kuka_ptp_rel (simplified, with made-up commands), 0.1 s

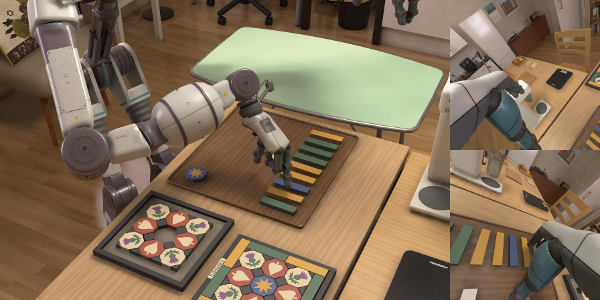R joints 72 21 -72 112 15 -98 78, 631 84 60, 0 -1 -100, 100 -8 0, 77, tips 21 -8 153, 21 124 155, 9 55 93. L joints 93 49 -31 106 58 -106 33, 740 325 499, 0 0 -100, -100 0 0, 119, tips 22 14 152, 30 -130 154, 6 -130 154. Torso joints 464. Camera 1594 -889 1135, -62 52 -59, 65 76 -1

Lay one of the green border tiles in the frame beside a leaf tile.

R: PTP_REL {A1 0.73, A2 -1.67, A3 -0.89, A4 -1.52, A5 0.56, A6 2.13, A7 -2.31}
R: GRIP(76.8)
